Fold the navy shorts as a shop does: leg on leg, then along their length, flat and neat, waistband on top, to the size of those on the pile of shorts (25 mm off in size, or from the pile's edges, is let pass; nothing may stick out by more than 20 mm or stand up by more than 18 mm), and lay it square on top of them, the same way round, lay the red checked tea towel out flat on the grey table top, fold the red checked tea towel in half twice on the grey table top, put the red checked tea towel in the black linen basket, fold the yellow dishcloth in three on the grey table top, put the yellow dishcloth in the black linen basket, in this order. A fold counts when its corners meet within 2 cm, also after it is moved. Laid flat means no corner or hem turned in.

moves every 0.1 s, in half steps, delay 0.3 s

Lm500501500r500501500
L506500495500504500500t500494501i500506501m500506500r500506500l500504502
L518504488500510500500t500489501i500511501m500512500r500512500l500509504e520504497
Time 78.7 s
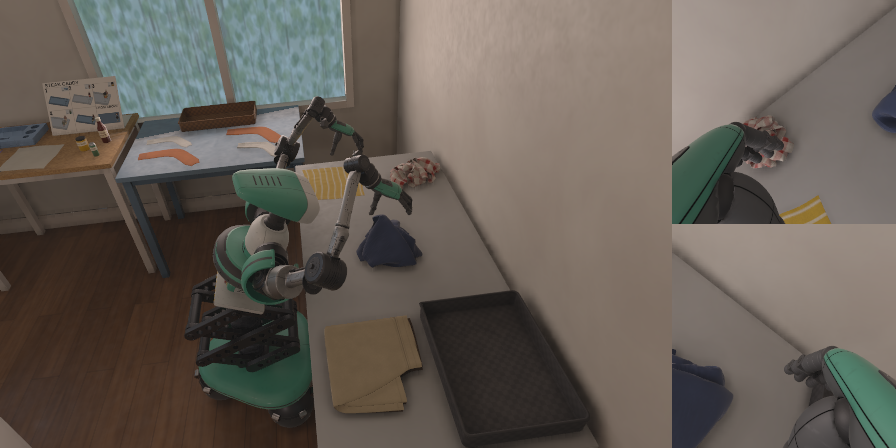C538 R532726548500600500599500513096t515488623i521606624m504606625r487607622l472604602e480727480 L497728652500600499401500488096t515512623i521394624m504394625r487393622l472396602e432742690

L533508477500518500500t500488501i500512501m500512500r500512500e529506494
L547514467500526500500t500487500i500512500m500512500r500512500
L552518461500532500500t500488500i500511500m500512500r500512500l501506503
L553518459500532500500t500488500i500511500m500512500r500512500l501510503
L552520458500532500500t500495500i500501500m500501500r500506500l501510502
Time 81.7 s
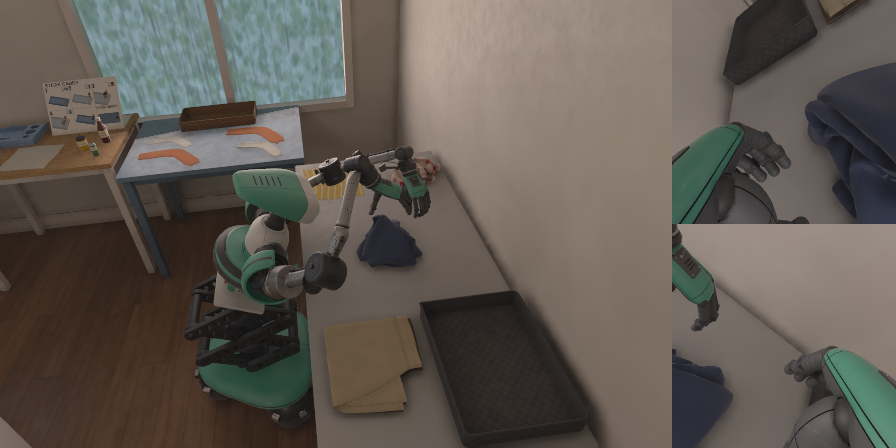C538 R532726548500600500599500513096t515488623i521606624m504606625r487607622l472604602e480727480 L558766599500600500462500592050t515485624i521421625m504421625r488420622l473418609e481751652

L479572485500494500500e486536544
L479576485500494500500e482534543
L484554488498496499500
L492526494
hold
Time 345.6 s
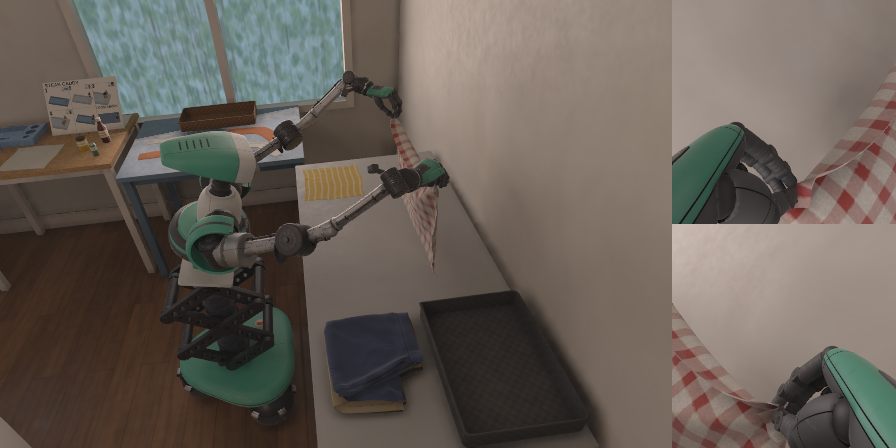C538 R560691529537585538560447560000t515546621i520558625m504555624r487551622l473554609e460708494 L544691649545585473427553543000t515457623i520444625m504444625r487450622l472448609e440711660

hold
hold
hold
B501500500
B505500500
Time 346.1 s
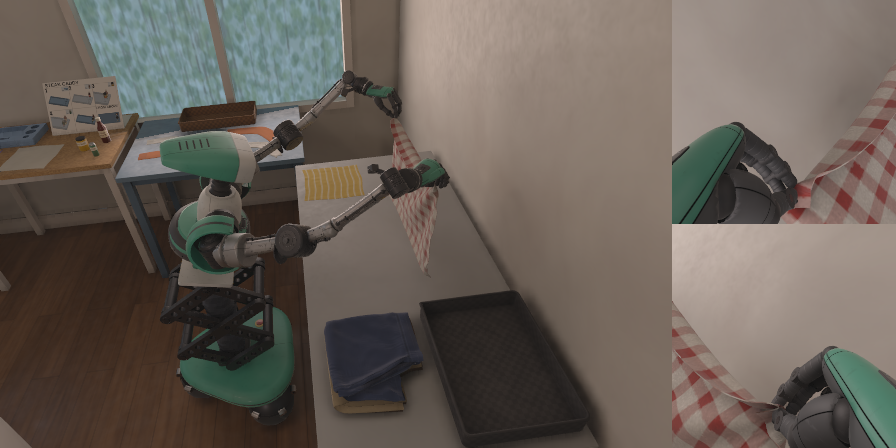C538 R560692528537585538560447560000t515546621i520558625m504555624r487551622l473554609e460708494 L544690649545585473427553543000t515457623i520444625m504444625r487450622l472448609e440711660

B513500500
B520500500
L507504500500500500500 B525500500
B528500500
L500498500 B528500500
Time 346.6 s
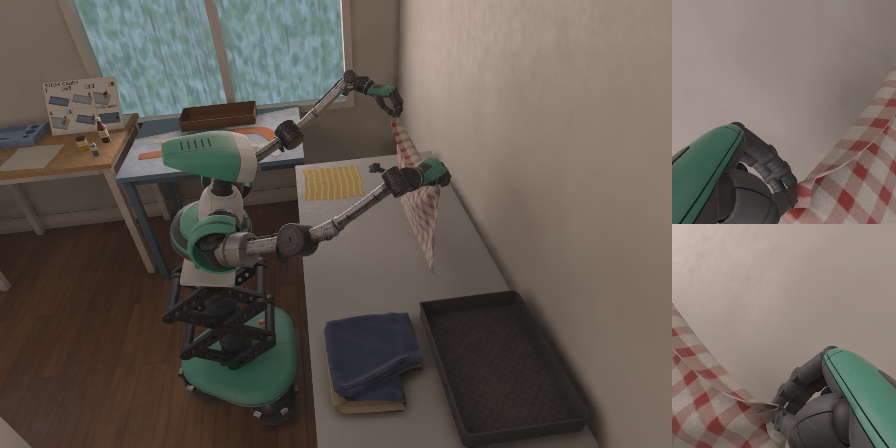C538 R564691529538585538560447560000t515546621i520558625m504555624r487551622l473554609e464708494 L547690650546585473427553543000t515457623i520444625m504444625r487450622l472448609e444711661

B524500500
B517500500
B510500500
hold
hold
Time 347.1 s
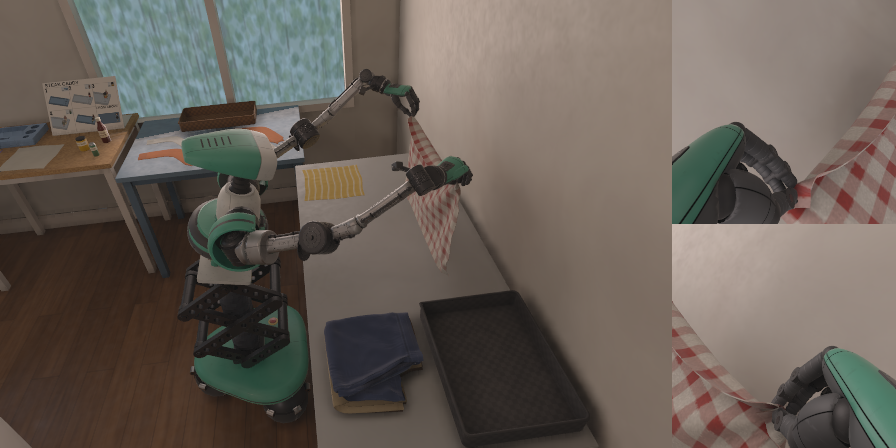C538 R578692531537585538560447560000t515546621i520558625m504555624r487551622l473554609e476708496 L561691651545585473427553543000t515457623i520444625m504444625r487450622l472448609e456711663

hold
hold
hold
hold
hold
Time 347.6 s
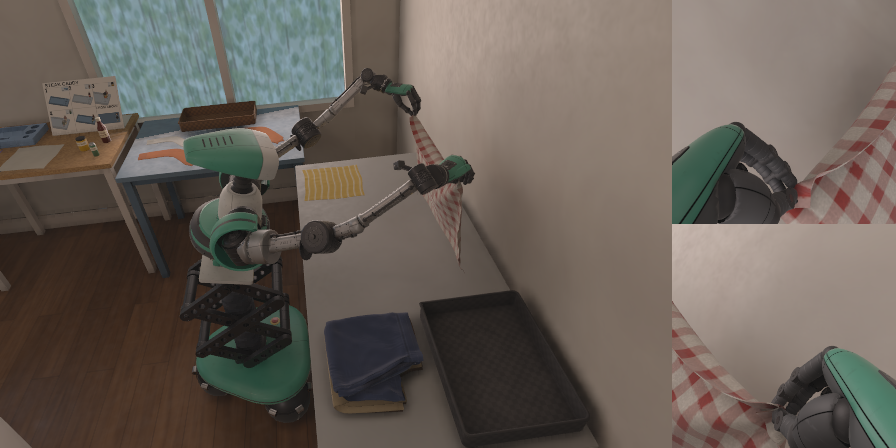C538 R578691531537585538560447560000t515546621i520558625m504555624r487551622l473554609e478708496 L562690651546585473427553543000t515457623i520444625m504444625r487450622l472448609e458711663

hold
hold
hold
hold
hold
